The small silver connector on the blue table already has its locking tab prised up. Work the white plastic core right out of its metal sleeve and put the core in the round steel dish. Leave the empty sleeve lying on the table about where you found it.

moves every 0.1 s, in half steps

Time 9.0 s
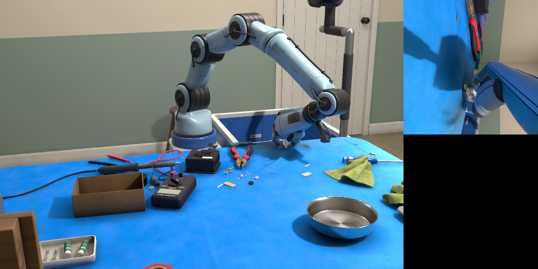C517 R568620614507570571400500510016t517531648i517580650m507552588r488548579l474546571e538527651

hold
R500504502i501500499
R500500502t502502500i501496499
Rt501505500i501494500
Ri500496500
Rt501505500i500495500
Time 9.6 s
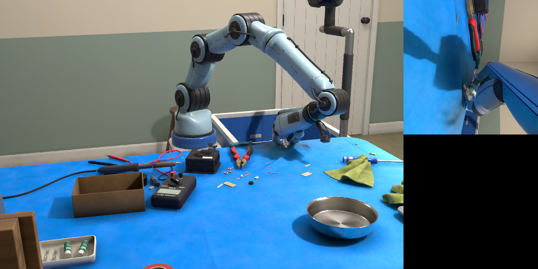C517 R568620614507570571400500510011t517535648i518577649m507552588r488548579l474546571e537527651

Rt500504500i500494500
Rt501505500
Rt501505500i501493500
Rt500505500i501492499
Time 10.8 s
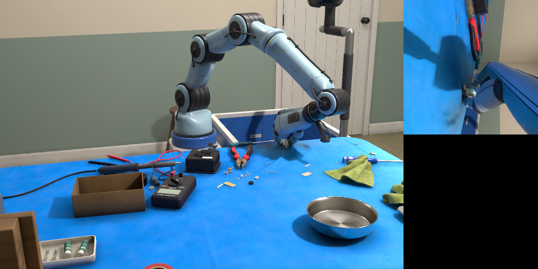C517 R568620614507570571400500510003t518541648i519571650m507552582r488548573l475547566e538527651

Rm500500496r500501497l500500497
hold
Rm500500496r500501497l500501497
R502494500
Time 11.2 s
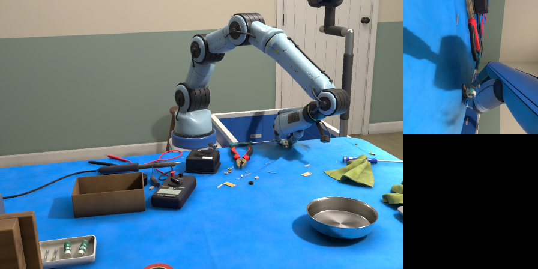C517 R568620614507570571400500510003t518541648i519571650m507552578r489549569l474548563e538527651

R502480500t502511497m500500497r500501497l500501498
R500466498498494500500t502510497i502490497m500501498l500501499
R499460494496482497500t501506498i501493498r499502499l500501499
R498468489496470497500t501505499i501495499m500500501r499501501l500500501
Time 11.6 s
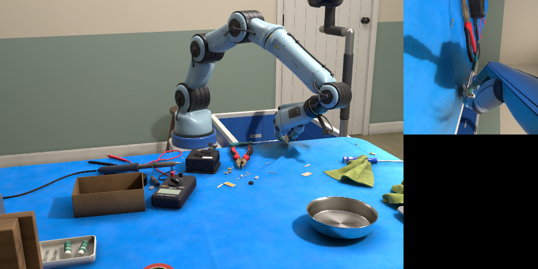C517 R568615613503570571400501504004t518540648i519571650m508553575r488550567l474549561e537525653

R499482486494462497500m500499502r500500502
R497494483494458497500t501507498i501493498m500499503r500500502l501499502
R497498485492456497500t501508498i501492498m500500501l501500501
R499500486492456499500t501509497i501490497m500501499r500501499l501501499
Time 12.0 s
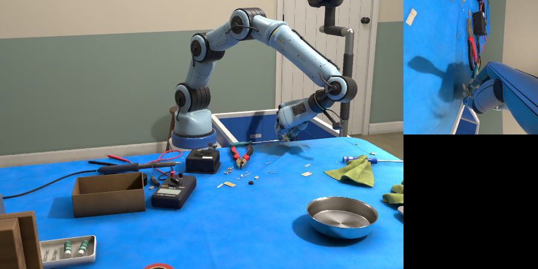C517 R566613610488573568402503480003t518541648i519571650m508552578r488550569l474549563e539523656

R499500486492456499500t501510497m500501498r500501498
R499500486492456497500t501511497i501488496m500501498l500501498
R496500487492456497500r499501498
R496500487492456497500i502488496m500500499
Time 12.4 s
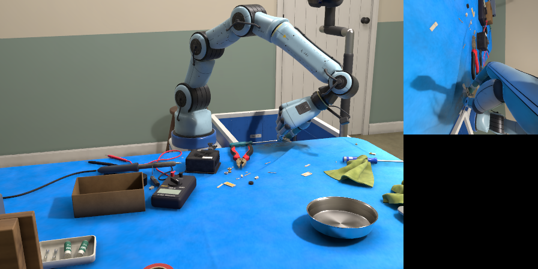C517 R565613607473575560410503456003t518541648i519570650m508554576r488551567l474550561e540520661

R496500489491456496500
R494502487491456496500
R496500487491456496500
R496502487492456497500
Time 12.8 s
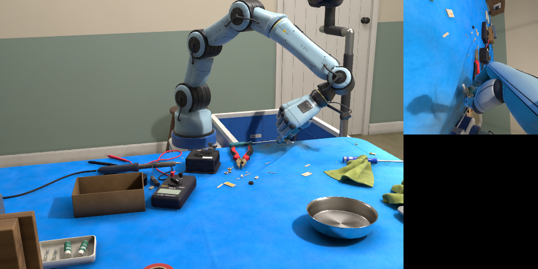C517 R564614604461578548425502434003t518540648i519570650m508553575r488551567l474550561e539516668

R496502489492456497500
R495506491492458497500
R495514491492460497500
R495520493494470499500
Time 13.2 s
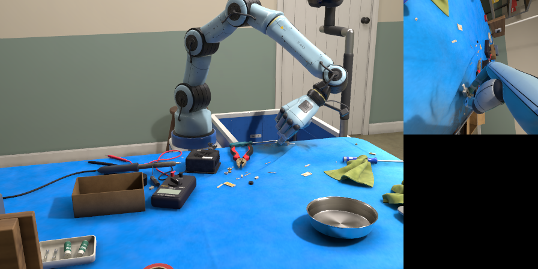C517 R563615602452580534443501418003t518540648i519570650m508553575r488551567l474550561e537512674

R497524495496482499500
R498522498
Rt501508498i501493498
Rt500504499i500496499
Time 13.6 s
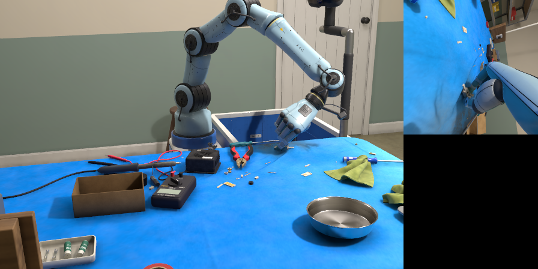C517 R562619601450581531447500415004t518540648i519570650m508553575r488551567l474550561e536512675

Rt500501500i500499500
Rt500499500i500501500
hold
Rt500499500i500501500
Ri500501500
Rt500495499i499505499m500500501r500500501l500500501
Rt500493499i499507499m500501504r500500504l500500503
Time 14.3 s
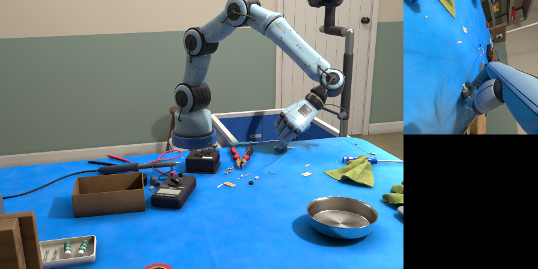C517 R562619601450581531447500415008t518537648i519573650m508553575r488551567l474550561e536512675

Rt500495500m500500506r500497507l501498506
Ri500503500m500496507r501496506l502496505
Rm500498507r500498506l501498505
Rt500501500m500500506r500500505l501498503
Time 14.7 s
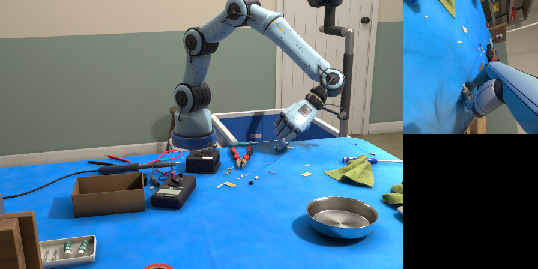C517 R562619601450581531447500415015t518532648i518579649m508551583r488548575l475547567e536512675

Rr500500503l500500502
Rm499500503r500500502l500500502
hold
Rm500500501
R500496502
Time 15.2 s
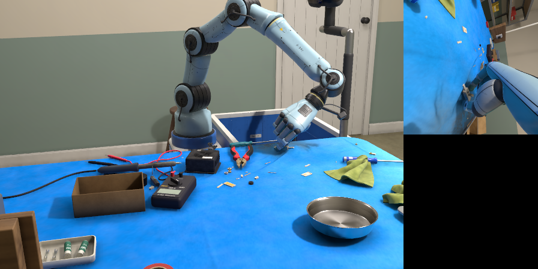C517 R562619601450581531447500415014t518533648i518579649m507551588r488548578l474546570e536512675

R500482502
R500462500500498498500t500502500i500499500
R502446498501494496500t500505500i500496500
R502442498501486494500t500508500i500492500
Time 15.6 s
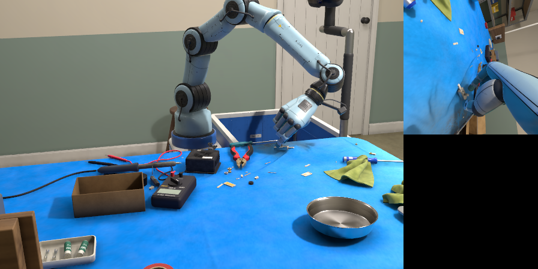C517 R562614601451581530448501414012t518535648i518578649m508552588r488548578l474547570e534510676

R502456498504476491500t500504500i501490500
R502472498504466487500t500504500i500495500
R502488498505462483500t500504500i500496500
R502494498505460483500i500498500
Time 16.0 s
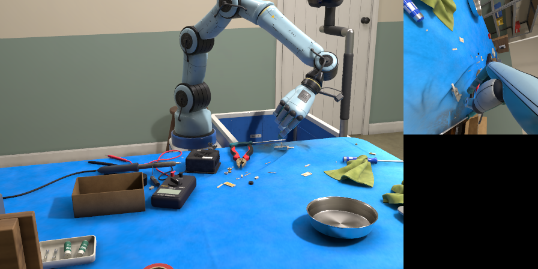C517 R563608601452584524464506407002t518541648i519570649m508552588r488548578l474547570e528504682

R502498498505460481500t500506498i501492498m500500499r500500499
R503498496505460481500t500501500i500499500m499500500r500500501
R503498496505460481500t500504499i501496499r500500499
R503498496505460481500t501510497i502491497m500500497r500500497l501501497
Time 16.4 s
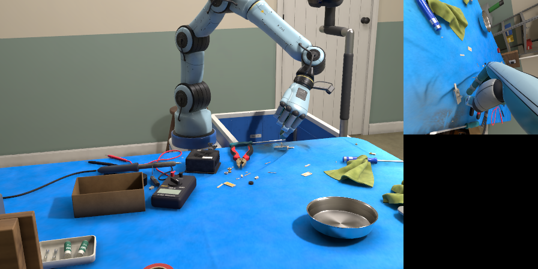C517 R563608600456588516488512402000t518545647i519565649m507552588r488548578l474547571e521500688

R503498496505460481500t500499500i500501500m500500501r500499500l501500500
R502498498505460481500i499505501r500500501
R501498496505460481500m500500502r500500502l500500502
R501498496505460481500l500500501
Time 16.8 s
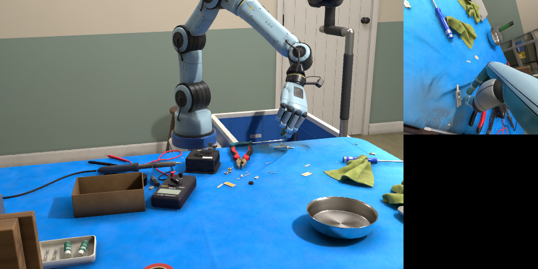C517 R564608599462592510513516402000t518545647i519567649m507552589r488548578l475547570e513496692

R501498496505460481500t500499501
R501498496505460481500
R501498496505460481500
R501500496505460481500
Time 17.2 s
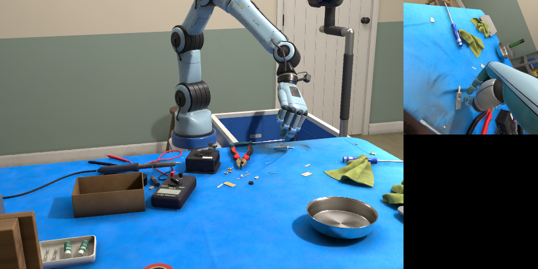C517 R565608598470595505537517409000t518544648i519567649m507552589r488548579l475547571e507494695

R501498494505460481500
R501500494505460481500
R499498494505460481500
R499500494505460481500
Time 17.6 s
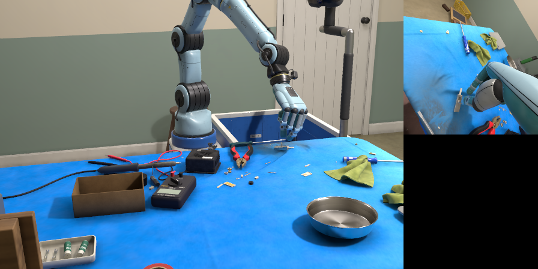C517 R566608597479598502560514421000t518544648i519567649m507552589r488548579l475547571e504491695

R499500494507460481500
R501500492507460481500
R501500492507460481500
R503500492505462481500
